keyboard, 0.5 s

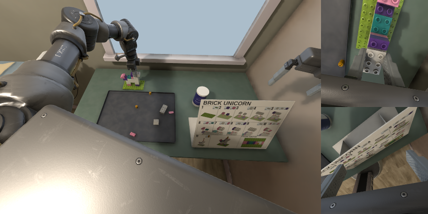R 456 309 275, 0 100 0, 92 0 -39, 110. L -178 572 635, 0 100 0, 5 0 100, 30. Head 23 58. Camera 697, 0 85 53, 100 0 0

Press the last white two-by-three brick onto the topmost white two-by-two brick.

L> r7 s1 x6
